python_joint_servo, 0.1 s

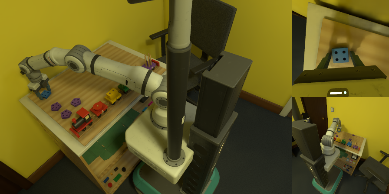R joints -19 70 42 0 63 -1, 783 254 784, 8 3 -100, 34 -94 0, 64. Torso joints 444. Base. Camera -268 459 1620, 47 -48 -74, -77 -63 -9
arm.servo_j([-0.337, 1.229, 0.733, 0.001, 1.092, -0.013])
arm.gripper.move(0.064)
torso.move(0.444)
base.move(0.000, 0.000, 0.000)

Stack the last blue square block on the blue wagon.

arm.servo_j([-0.337, 1.231, 0.730, 0.001, 1.093, -0.013])
arm.gripper.move(0.024)
